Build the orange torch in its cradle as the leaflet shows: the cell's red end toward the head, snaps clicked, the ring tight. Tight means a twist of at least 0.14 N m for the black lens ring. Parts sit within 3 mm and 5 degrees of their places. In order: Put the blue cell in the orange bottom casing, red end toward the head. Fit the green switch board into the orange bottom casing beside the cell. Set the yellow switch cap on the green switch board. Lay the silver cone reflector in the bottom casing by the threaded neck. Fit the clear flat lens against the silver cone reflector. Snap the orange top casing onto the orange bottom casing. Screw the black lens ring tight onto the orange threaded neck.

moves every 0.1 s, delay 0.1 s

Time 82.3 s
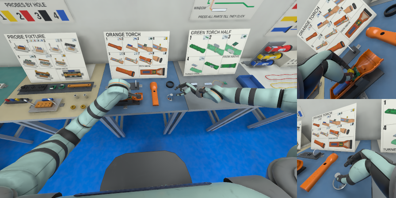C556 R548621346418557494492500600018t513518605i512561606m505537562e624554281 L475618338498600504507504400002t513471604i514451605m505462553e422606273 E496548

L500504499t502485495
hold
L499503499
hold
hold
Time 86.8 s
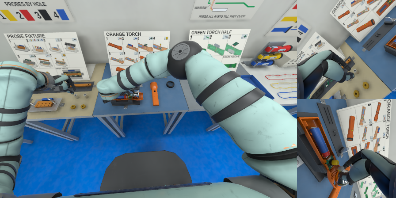C556 R483616339550587503493500600005t514526604i515550606m505538553e527538305 L412595326500600500506500400002t513471605i513450606m505463562e387594249 E496548

hold
hold
R503499499 L502498499
R504499499
L502498499
hold
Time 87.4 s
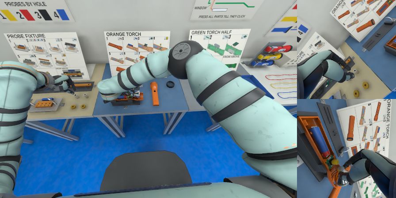C556 R483616339550587503493500600005t514526604i515550606m505538553e527538305 L412595326500600500506500400002t513471605i513450606m505463562e387594249 E496548

hold
R502502500501501498500
R502504500501501496500
R502505499500500497500
R501505499
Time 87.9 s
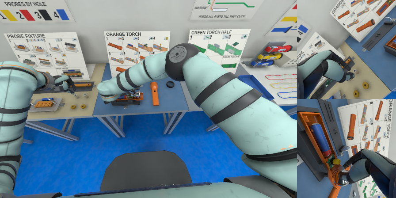C556 R484618339553585503494500600005t514526604i515550606m505538553e526540305 L412595326500600500506500400002t513471605i513450606m505463562e387594250 E496548

R501505499
R502504499
hold
R501499499
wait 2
Rt502511497i501489496
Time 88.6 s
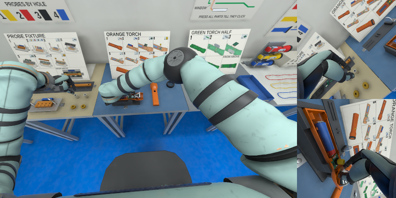C556 R484620339553585503494500600005t514526604i515550606m505538553e525542304 L412595326500600500506500400002t513471605i513450606m505463562e387594250 E496548

Rt501504499i500496499
Rt500499500i500501500
Rt500499500i500501500
Rt500498500i500502500
Rt500498500i500502500
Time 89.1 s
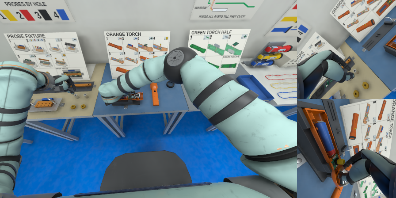C556 R484620339553585503494500600008t514524605i515552606m505538553e525542304 L412595326500600500506500400002t513471605i513450606m505463562e387594250 E496548

Rt500495500i500506500m500500501
Rt499497500i499505500m500499505
Rt499499500i499503499
Ri499501499m500500505
R501498499t499501500m500500505
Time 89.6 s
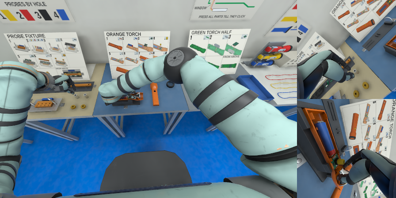C556 R484620339553585503494500600014t514521605i514557606m505537556e525542304 L412595326500600500506500400002t513471605i513450606m505463562e387594250 E496548

R501494499i499500500
R501490499m500500502
R501487499m500500502
R501485500t500497500i500503500
R501483507500500504500t500492500i500508500
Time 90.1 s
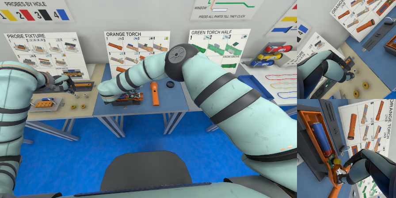C556 R484617339553585503494500600013t513521605i513557605m505537561e525539304 L412595326500600500506500400002t513471605i513450606m505463562e387594250 E496548

R502483515500500510500t500486500i500513500
R503488525499500517500t500488500i500512500
R503494534498500522500e539513516
R503499539498500525500
R504503541499500525500
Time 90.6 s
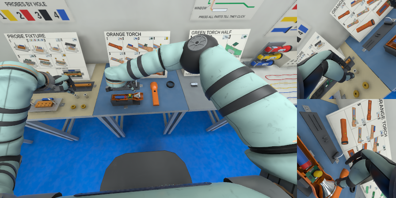C556 R483611350532595502494500600033t513508605i513571605m505537562e538538310 L412595327500600500506500400002t513471605i513450606m505463562e387594250 E496548

R503510538500500520500
R502517534500500515500
R501517524501500510500
R501513514501499506500
R502507506
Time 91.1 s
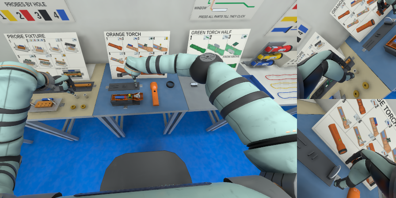C556 R483618369500600500494500600035t513507605i513572605m505537562e548551312 L412596326500600500506500400002t513471605i513450606m505463562e387594249 E496548

hold
hold
hold
Rt500499500i500501500
Rt500495500i500505500
Rt500490500i500511500
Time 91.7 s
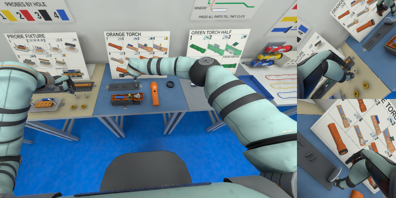C556 R483620371498600500493500600035t513507605i513572605m505537562e549554312 L412596326500600500506500400002t513471605i513450606m505463562e387594249 E496548

Rt500485499i500515499
Rt500487498i500512498
hold
hold
hold
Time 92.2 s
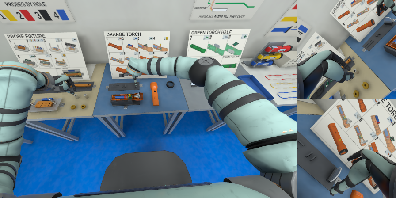C556 R483620371498600500493500600059t513491603i513588604m505537562e549554312 L412596326500600500506500400002t513471605i513450606m505463562e387594249 E496548

Rt500499500
hold
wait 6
R501503499t500507501i500493501
R500507499500500501500t500510499i500487496
R500509498t500513494i500485490
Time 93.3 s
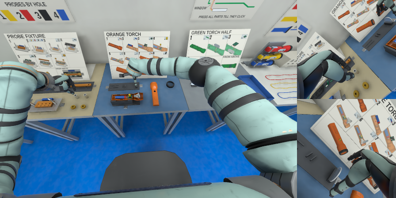C556 R483621371498600500493500600059t513491604i513587604m505537562e548554312 L412596326500600500506500400002t513471605i513450606m505463562e387594249 E496548

R501510498t500511490i500494494
R501509499t500504495i500497494
R500508499t500503496i500500499
R501507499t500503500i500495498m500500499
R501507498t500501497i500499498m499500500
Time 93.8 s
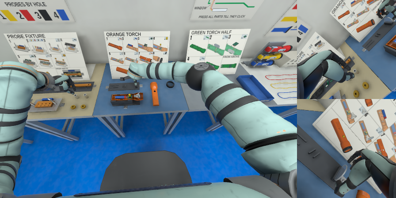C556 R482627371497600500493500600037t513505597i513573596m505537562e547558311 L412596326500600500506500400002t513471605i513450606m505463562e387594249 E496548

R501507498t500502500i500497500
R501505499t500506499i501494499m500500498
R501502499t500500499i500501500m501500500
hold
Rt500497498i499505499m500500501
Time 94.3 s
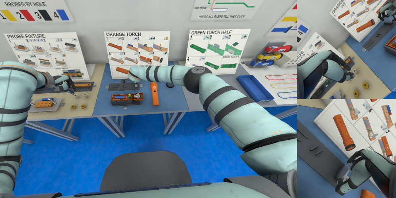C556 R482631371497600500493500600030t513509595i513568595m505537561e546561311 L412596326500600500506500400002t513471605i513450606m505463562e387594249 E496548

Rt500498499i500502500
hold
hold
Rt500502498i500497497
Rt500506497i500495497
hold
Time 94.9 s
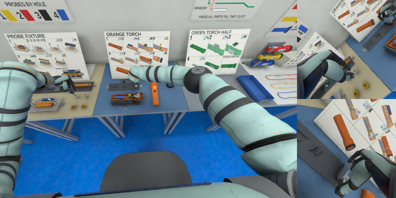C556 R482631371497600500493500600033t513508592i513570593m505537562e546561311 L412596326500600500506500400002t513471605i513450606m505463562e387594249 E496548

Ri500496499
Rt501505500i501495500
Rt500502500i500498500
Rt500505499i500497499m500500498
Rm500500497
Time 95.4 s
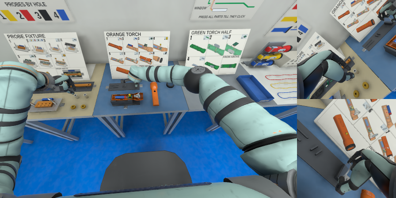C556 R482630371497600500493500600027t513512591i513567592m505537562e546561311 L412596326500600500506500400002t513471605i513450606m505463562e387594249 E496548

Ri501496499
Rm500500497
hold
hold
R502493499i500495499m500500497
R502486498
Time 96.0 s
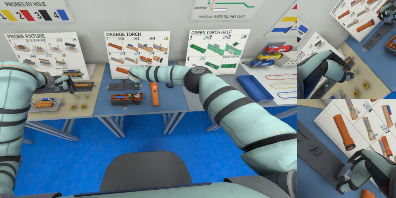C556 R482631371497600500493500600026t513513591i513567591m505537558e546561311 L412596326500600500506500400002t513471605i513450606m505463562e387594249 E496548

R503476496
R505470490e513483505
R512474476500501499500
R520482462
R522486456499500498500
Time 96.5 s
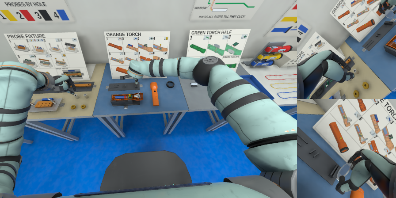C556 R485619366497600501494499600026t513513591i513567591m505537555e554552313 L412596326500600500506500400002t513471605i513450606m505463562e387594249 E496548

R519488455499500498500
R513493455e510480500
R507498459e501483499
R502505472e496496500
R500510486 L501498499
